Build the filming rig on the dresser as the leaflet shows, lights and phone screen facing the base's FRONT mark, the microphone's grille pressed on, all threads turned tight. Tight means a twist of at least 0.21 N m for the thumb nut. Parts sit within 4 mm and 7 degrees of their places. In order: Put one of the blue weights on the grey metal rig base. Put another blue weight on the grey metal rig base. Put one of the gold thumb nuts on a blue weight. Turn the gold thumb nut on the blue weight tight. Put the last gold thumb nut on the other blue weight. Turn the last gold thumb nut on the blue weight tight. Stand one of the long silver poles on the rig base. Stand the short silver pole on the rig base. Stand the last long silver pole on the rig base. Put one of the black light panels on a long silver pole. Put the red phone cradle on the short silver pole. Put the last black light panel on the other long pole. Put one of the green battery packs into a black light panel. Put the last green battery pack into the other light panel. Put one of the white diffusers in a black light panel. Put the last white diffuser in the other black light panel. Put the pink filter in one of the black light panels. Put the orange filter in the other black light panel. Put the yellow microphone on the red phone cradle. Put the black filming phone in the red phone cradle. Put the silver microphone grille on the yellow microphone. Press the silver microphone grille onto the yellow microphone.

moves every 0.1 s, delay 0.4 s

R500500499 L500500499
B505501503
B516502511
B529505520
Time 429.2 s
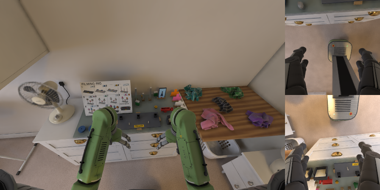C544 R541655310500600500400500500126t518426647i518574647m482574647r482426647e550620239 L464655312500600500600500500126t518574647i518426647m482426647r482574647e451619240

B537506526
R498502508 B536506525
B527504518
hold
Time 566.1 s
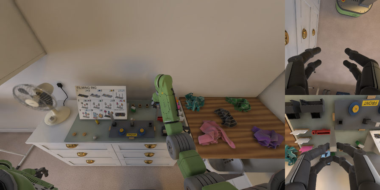C544 R529650377501598521400500501010t518489646i518515646m482505643r482495643e542620294 L364686270501600500516500401059t518538646i518463647m482463647r482537647e434645246

hold
hold
R490502496
R480503491
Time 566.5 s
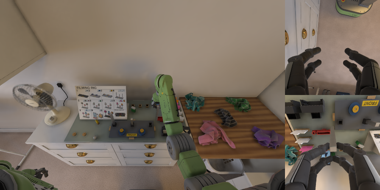C544 R529649377500598521400500501010t518489646i518515646m482505643r482495643e541620295 L364686271500600500516500401059t518538646i518463647m482463647r482537647e433645248

R475505488
R476508489
R485512493
R495514498
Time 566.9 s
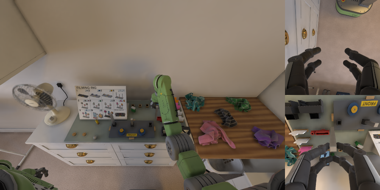C544 R525651375501598521400500501010t518489646i518515646m482505643r482495643e539621293 L364686270501600500516500401059t518538646i518463647m482463647r482537647e434645247

R501510499
R502502499
hold
hold
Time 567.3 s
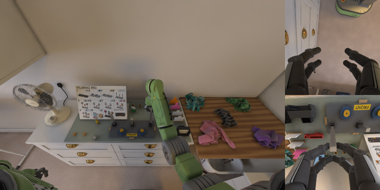C544 R518656373501598521400501501010t518489646i518515646m482505643r482495643e537624291 L364686271501600500516500401059t518538646i518463647m482463647r482537647e434645248

hold
hold
R502503499500500501500 L501499499
R503507499
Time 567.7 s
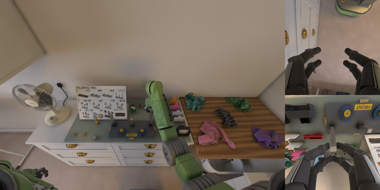C544 R518657373501598521400500501010t518489646i518515646m482505643r482495643e537624291 L364686270501600500516500401059t518538646i518463647m482463647r482537647e434645247

R503510498
R501512498
R501515498t500517492i500472485r500517491
R501515499
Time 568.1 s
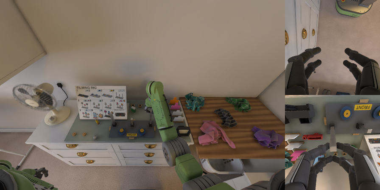C544 R518658373500598521400500501010t518489646i518515646m482505643r482495643e537625290 L364686270501600500516500401059t518538646i518463647m482463647r482537647e434645247

R501510499
hold
hold
hold
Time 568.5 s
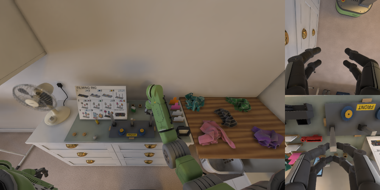C544 R518665373500598521400500501010t518489646i518514646m482505643r482495643e538628289 L364686270501600500516500401059t518538646i518463647m482463647r482537647e434645247

hold
Rt500509496i500485494m500491496r500509496
Rt501500500i500499500m500499500r500501500
Rt500499500i500501500m500501500r500499500
Rt500499500i500502500m500501500r500499500
Rt500498499m500502499r500498499
Rt500498500i500502500r500498500
Rt500491500i500508500m500511501r500490501
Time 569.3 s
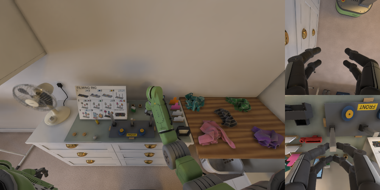C544 R518665373500598521400500501012t518487647i518515646m482506644r482493644e538628289 L364686270501600500516500401059t518538646i518463647m482463647r482537647e434645247

Rm500513502r500488502
Ri500504500m500512503r500489503
Rr500493502
R501494498m500504501r500496501
R501484496
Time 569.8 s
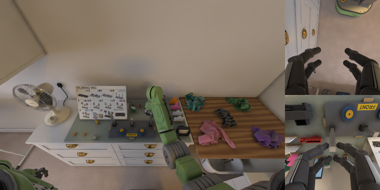C544 R518666373500598521400500501024t518481647i518521647m482513644r482487644e538628289 L364686270501600500516500401059t518538646i518463647m482463647r482537647e434645247

R502476493t500495500i500505500m500507500r500493500
R503473491t500489500i500511500m500511500r500488500
R509478487t500485500i500515500m500516500r500484500
R518489482501500500500t500483500i500517500m500518500r500482500
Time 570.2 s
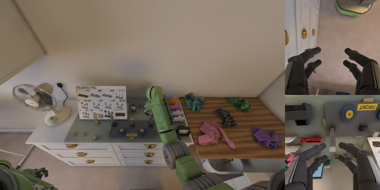C544 R518664372500598521400500501030t518477647i518523646m482522646r482478646e538627289 L364686270501600500516500401059t518538646i518463647m482463647r482537647e434645247

R525499478503500500500t500483500i500518500m500519500r500482500
R528507476503500500500t500482500i500519500m500519500r500481500
R529513476502500500500t500485500i500516500m500515500r500484500
R528516476503500500500r500490500
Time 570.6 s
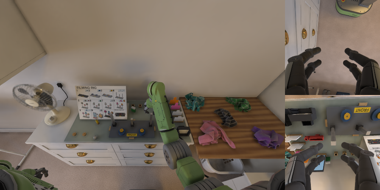C544 R521654368500598522400499501055t518464647i518535647m482535646r482465647e539627285 L364686270501600500516500401059t518538646i518463647m482463647r482537647e434645247

R527518477503500500500
R525520479503500499500
R522522481503500499500m500501500
R519521484502500500500
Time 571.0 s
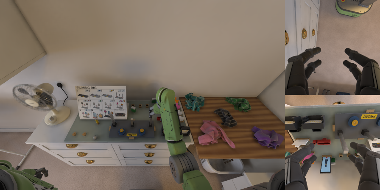C544 R532658358499596526400499501097t518443647i518556647m482556647r482443647e545634273 L364686271501600500516500401059t518538646i518463647m482463647r482537647e434645248

R517520486502500500500
R515520488502500500500
R512518491
R508515494501501500500
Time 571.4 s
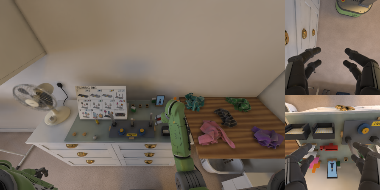C544 R542667350500595531400499501102t518441647i518559647m482559647r482441647e549641260 L364686271501600500516500401059t518538646i518463647m482463647r482537647e434645248

R504511497
R502509500
R501507501
R502506501
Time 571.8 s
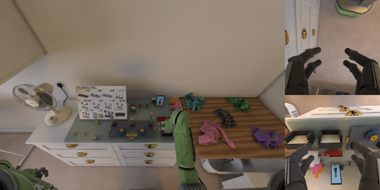C544 R548675346499594533400499501102t518441647i518559647m482559647r482441647e550644253 L364686271501600500516500401059t518538646i518463647m482463647r482537647e433645248

R502505500
R501504500
hold
hold
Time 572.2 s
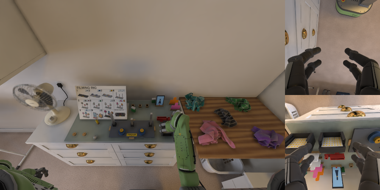C544 R549679346500594533400499501102t518441647i518559647m482559647r482441647e550645252 L364686271501600500516500401059t518538646i518463647m482463647r482537647e434645248

hold
R501510502501499500500
R501521506
R501523508501499500500
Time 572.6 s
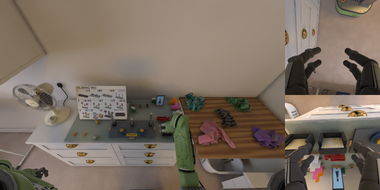C544 R549681346500594533400499501102t518441647i518559647m482559647r482441647e550645252 L364686271501600500516500401059t518538646i518463647m482463647r482537647e433645248

R501519507t500503500i500498500m500497500r500502500
R501512503t500509500i500493500m500492500r500508500
Rt500512500i500489500m500489500r500511500
Rt500502500i500495500m500495500r500504500
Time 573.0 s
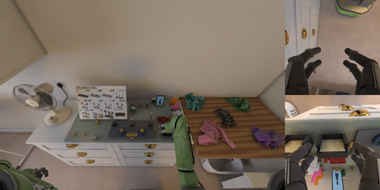C544 R549688349499594534400499500102t518441647i518559647m482559647r482441647e550646252 L364686271501600500516500401059t518538646i518463647m482463647r482537647e434645248

Rt500510500i500482500m500482500r500517500
Rt500522499i500466497m500465497r500534497
R501497499t500530496i500458493m500457492r500544492
R501488499
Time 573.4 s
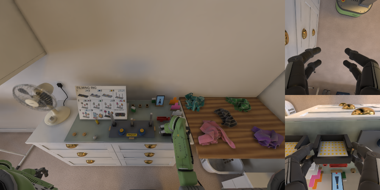C544 R549691350499594534400499500088t518448647i518552647m482552647r482448647e550646252 L364686271501600500516500401059t518538646i518463647m482463647r482537647e434645248

R500476499500501500500m500459492
R494466499
R485460499t500527497i500460493m500460493r500541493
R471459498t500525497i500463494m500462494r500539494
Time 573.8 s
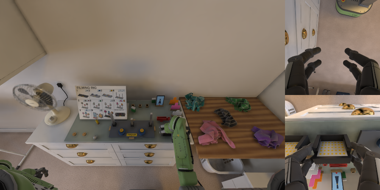C544 R549688349499594534400499500083t518450647i518550647m482549647r482450647e550646252 L364686271501600500516500401059t518538646i518463647m482463647r482537647e433645247

R459461498t500524498i500465495m500465495r500536495
R451465499t500523498i500467496m500466496r500535496
R448469500t500522498i500468496m500467496r500534496
R446473500m500468496r500533496
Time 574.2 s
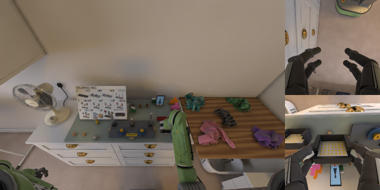C544 R542673349500594535400500501083t518450647i518550647m482549647r482450647e549643257 L364686271500600500516500401059t518538646i518463647m482463647r482537647e433645248

R445475500i500469496
R445477501
R445478502t500521498
R445479503
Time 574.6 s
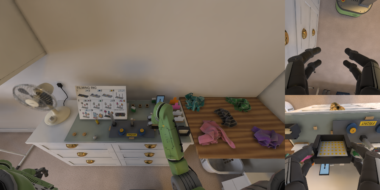C544 R516658350500594534400500501084t518450647i518550647m482549647r482450647e542638265 L364686271500600500516500401059t518538646i518463647m482463647r482537647e434645247

R445481504
R445482506500500500500
R445482507
R444483509
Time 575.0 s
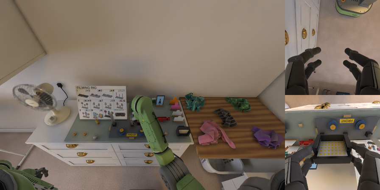C544 R495650351501594534400500501084t518450647i518550647m482549647r482450647e530631274 L364686271500600500516500401059t518538646i518463647m482463647r482537647e434645247

R445485511
R446486515
R448488518
R457493521
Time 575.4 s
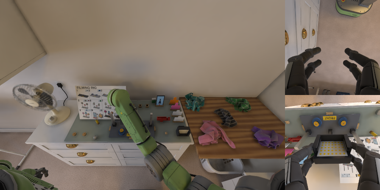C544 R470643355502594534400501502084t518450647i518550647m482549647r482450647e514621283 L364686271500600500516500401059t518538646i518463647m482463647r482537647e434645247

R469499521
R484507514
R496513505
R502511501
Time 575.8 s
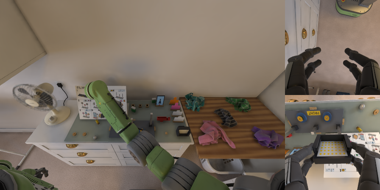C544 R448639363502594533400502502084t518450647i518550647m482549647r482450647e499605291 L364686270501600500516500401059t518538646i518463647m482463647r482537647e435645247

hold
hold
hold
R502503499
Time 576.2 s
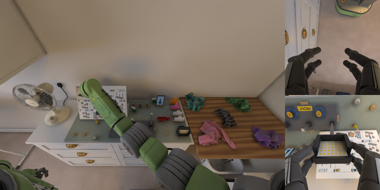C544 R443643367501594534400501501084t518450647i518550647m482549647r482450647e497602293 L364686270501600500516500401059t518538646i518463647m482463647r482537647e435645247

R502507500499499500500
R502509499
R502509499
R502512499
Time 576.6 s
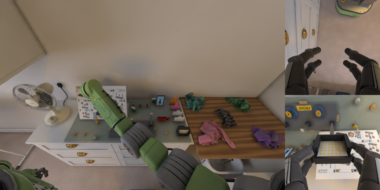C544 R443644367501594534400500501084t518450647i518550647m482549647r482450647e497603293 L364686270501600500516500401059t518538646i518463647m482463647r482537647e434645247

R501513499
R501508498
hold
hold
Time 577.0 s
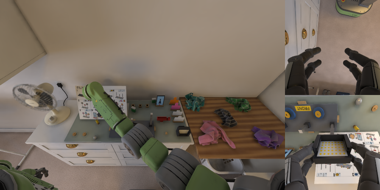C544 R443649367501594533400501500084t518450647i518550647m482549647r482450647e497604293 L364686270501600500516500401059t518538646i518463647m482463647r482537647e434645247

hold
Rt500516499i500476498m500476498r500525498
Rt500506500i500492500m500492500r500509500
Rt500499500i500501500m500501500r500499500
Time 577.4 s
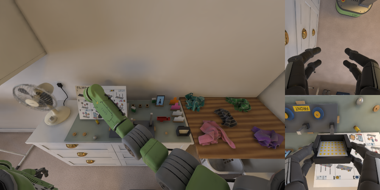C544 R443651367500594533400500500085t518449647i518551647m482550647r482449647e497605293 L364686271501600500516500401059t518538646i518463647m482463647r482537647e434645247

Rt500499500i500501500m500501500r500499500
Rt500498500i500501500m500501500r500498500
Rt500498500i500502500m500502500r500498500
Rt500494500i500506500m500505500r500495500
Rt500493500i500508500m500507500r500493500
Rt500495500i500505500r500495500
Rt500499500r500498500
hold
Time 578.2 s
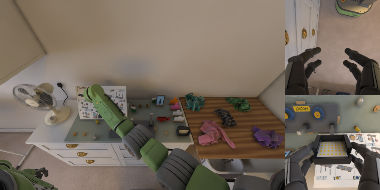C544 R443651367501594533400501500093t518445647i518554647m482553647r482445647e498605293 L364686270501600500516500401059t518538646i518463647m482463647r482537647e434645247

hold
R501498498
R501489495
R501479492t500504500i500499500m500498500r500502500
R501475490t500510500i500493500m500492500r500507500
R503475490500499500500t500512500i500489500m500488500r500511500
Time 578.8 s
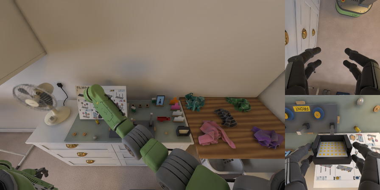C544 R443651367501594533400500500102t518441647i518559647m482559647r482441647e498605293 L364686270501600500516500401059t518538646i518463647m482463647r482537647e434645247

R515481492499495500500i500489500m500488500r500511500
R528487496498490500500t500505500i500489500m500488500r500511500
R544493499496485499500t500503500i500489500m500488500r500511500
R557496503495482499500t500504500i500489500m500488500r500512500
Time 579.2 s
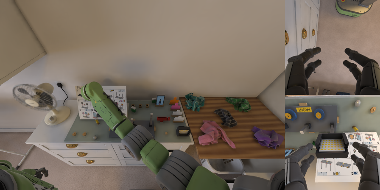C544 R443643364500594533400500500091t518448647i518555647m482554647r482445647e497604292 L364686270501600500516500401059t518538646i518463647m482463647r482537647e434645247

R562500506495479498500t500506500i500488500m500488500r500512500
R562502507495477498500t500507500i500488500m500488500r500512500
R560505508495475497500t500511500i500487500m500489500r500512500e535500505 Le499501500
R559507510495475497500t500512500i500494500m500495500r500506500
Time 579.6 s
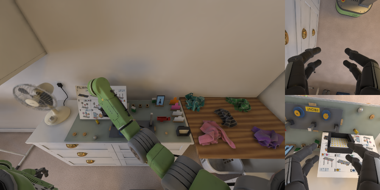C544 R457638363495595530402500482070t518455647i518541647m482539647r482459647e509611292 L364686271501600500516500401059t518538646i518463647m482463647r482537647e435645247

R560509511495475496500t500512500i500495500m500496500r500506500
R559511512495475496500t500503499i500493498m500493498r500507498
R558513513496475496500t500511497i500480494m500481494r500520494
R557516513496475495500t500501500i500498500m500499500r500501500
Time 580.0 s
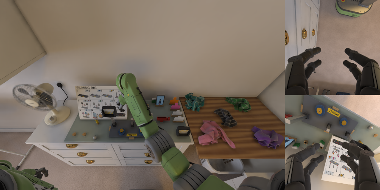C544 R485640367488598518416500445042t518468647i518526647m482525647r482474647e524614293 L364686270501600500516500401059t518538646i518463647m482463647r482537647e434646247

R555519513497476495500t500509498i500491497m500492497r500509497
R553522514498477495500t500499502i500510503m500510503r500490503
R549527514499478495500t500499501i500508502
R546533513499479495500
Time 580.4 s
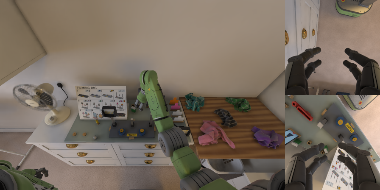C544 R511647372489599507443499418020t518478645i518514644m482513644r482486644e536611298 L364686270501600500516500401059t518538646i518463647m482463647r482537647e434646247

R541540511500481496500
R534545510500483496500r500499500
R524549507501485496500
R515550505501488497500
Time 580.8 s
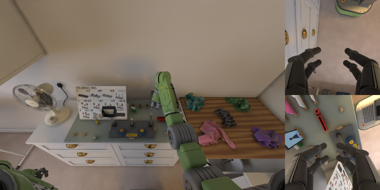C544 R530657378494600501470499405028t518478646i518521646m482521646r482478646e544610302 L364686270501600500516500401059t518538646i518463647m482463647r482537647e434646247

R507542502501493498500
R502529500502497499500
R500514499
R499504499501500500500
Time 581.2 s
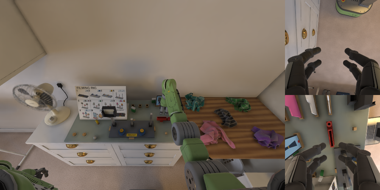C544 R543677381499600499494499400030t518477646i518523647m482523647r482477647e548614305 L364686270501600500516500401059t518538646i518463647m482463647r482537647e433646247

R500499499
hold
R501501499
R500511499
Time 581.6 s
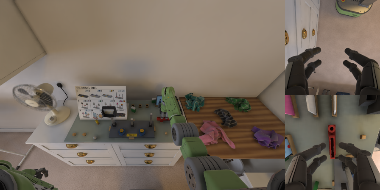C544 R544688382500600500499500400031t518477646i518523647m482523647r482477647e548616305 L364686270501600500516500401059t518538646i518463647m482463647r482537647e434646247

R500521499501499501500
R501524499
R501520499
R501511498
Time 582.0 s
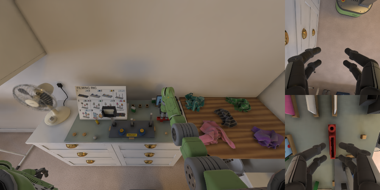C544 R544689382500600500499500400031t518477646i518523647m482523647r482477647e548616306 L364686270501600500516500401059t518538646i518463647m482463647r482537647e434646247

hold
R501499499
Rt500503500i500497500m500497500r500503500
Rt500508500i500491500m500492500r500508500
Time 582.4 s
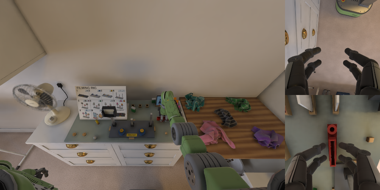C544 R544699382499600500500500400031t518477646i518523647m482523647r482477647e548617307 L364686270501600500516500401059t518538646i518463647m482463647r482537647e434646247

Rt500512500i500488500m500488500r500512500
Rt500505498i500491497m500491497r500509497
Rt500501500i500498500m500498500r500501500
Rt500507497i500489496m500490496r500510496
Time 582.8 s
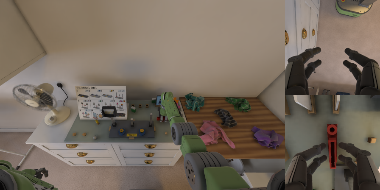C544 R544699382499600501500501400028t518478646i518522647m482522647r482478647e548617307 L364686270501600500516500401059t518538646i518463647m482463647r482537647e434646247

Rt500517494i500479491m500479491r500522491
Rt500523489i500468483m500469483r500532483
R501498499
R501491498i500468482m500469483
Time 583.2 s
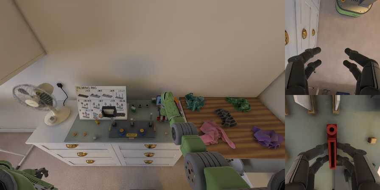C544 R544699382499600500500500400014t518485646i518515647m482515646r482485646e548617307 L364686270501600500516500401059t518538646i518463647m482463647r482537647e434646247

R501483498
R501478498
R501475498499501500500
R501476499
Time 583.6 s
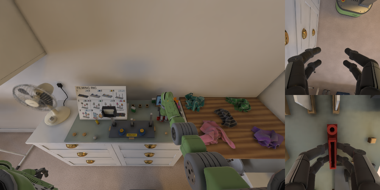C544 R544698382499600500500500400011t518487646i518514646m482514646r482487646e548618306 L364686270501600500516500401059t518538646i518463647m482463647r482537647e434646247

R501481499
R501490499
hold
R501499499
